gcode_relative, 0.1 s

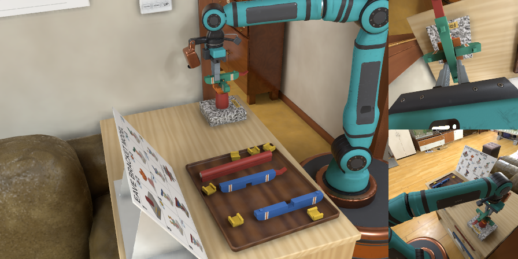R 593 -195 174, 0 0 -100, 5 100 0, 17. Camera 1067 1052 764, -24 -82 -53, -95 32 -6

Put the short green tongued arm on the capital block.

G91 G1 X0.1 Y-0.4 Z-3.8 A0.0 B0.0 C0.0 S9.3
